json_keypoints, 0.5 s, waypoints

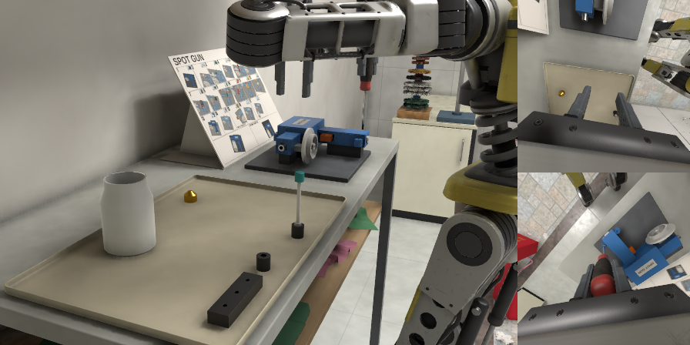R 365 -108 230, -2 0 -100, 19 98 0, 29. L 329 231 223, 0 0 -100, -97 -26 0, 46. Base. Camera -328 1050 391, 64 -70 -31, -74 -68 1
{"right": {"points": [367.6, -108.6, 349.8, 360.8, -132.2, 229.9, 370.2, -84.3, 229.8]}, "left": {"points": [328.6, 231.2, 342.8, 297.3, 222.8, 222.7, 360.8, 239.7, 223.0]}, "base": [0.0, 0.0, 0.000]}

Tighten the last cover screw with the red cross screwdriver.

{"right": {"points": [368.2, -107.9, 340.6, 367.3, -127.4, 220.6, 364.5, -88.7, 220.6]}, "left": {"points": [328.6, 230.8, 343.2, 297.3, 222.4, 223.0, 360.8, 239.3, 223.3]}}
